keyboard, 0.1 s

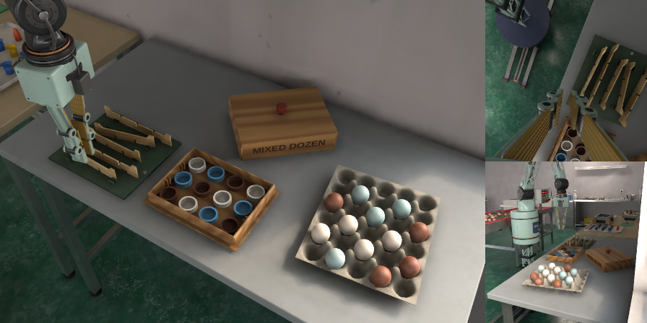R -348 726 731, 0 100 -3, 31 3 95, 16. Base. Camera 876, 0 72 69, 100 -1 0

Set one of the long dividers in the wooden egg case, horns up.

> a1 f7 w24 e3
